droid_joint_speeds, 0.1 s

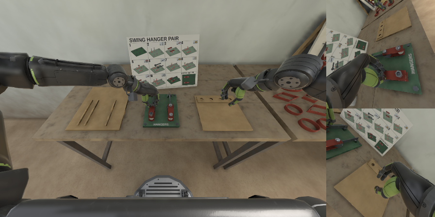R joints 122 77 -113 124 79 -62 36, 435 -287 119, 0 -1 -100, 97 25 -1, 24, tips 15 27 124, 24 66 125, 6 66 125, -10 40 66, -21 39 59. L joints 112 37 -121 107 101 -30 2, 471 56 52, 2 -3 -100, -47 88 -3, 10, tips 16 -35 124, 24 -58 124, 6 -60 126, -10 -42 56, -22 -41 51. Torso joints 329. Base. Head 0 50. Camera 99 -1 463, 64 0 -77, 0 -100 0

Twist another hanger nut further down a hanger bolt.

[0.01, 0.00, 0.01, 0.00, 0.01, -0.01, 0.00, 0.75, 0.000, 0.000, 0.000, 0.000, 0.000, 0.000, 0.000, 0.000, 0.000, 0.000, 0.000, 0.000, 0.000, 0.000, 0.000, -0.91, 0.13, 1.18, -0.54, 0.74, -1.01, -1.96, 1.00, 0.000, 0.000, 0.000, 0.000, 0.000, 0.000, 0.000, 0.000, 0.000, 0.000, 0.000, 0.000, 0.000, 0.000, 0.000, -0.004, 0.000, 0.000, 0.00, 0.00, 0.00]
